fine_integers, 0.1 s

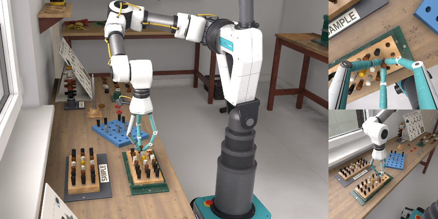R 421 33 60, 0 0 -100, -88 -47 0, 7, tips 0 -9 198, 9 5 199, -9 6 199. Base. Camera 690 1234 700, -26 -89 -37, -96 27 2
42100,3324,6043,-26928,16146,-50,745,0,-917,19814,920,516,19865,-904,564,19852,0,0,0

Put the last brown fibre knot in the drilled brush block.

42096,3270,5249,-26929,16154,-57,0,0,83,19514,-649,-340,19182,579,-368,19158,0,-2,1
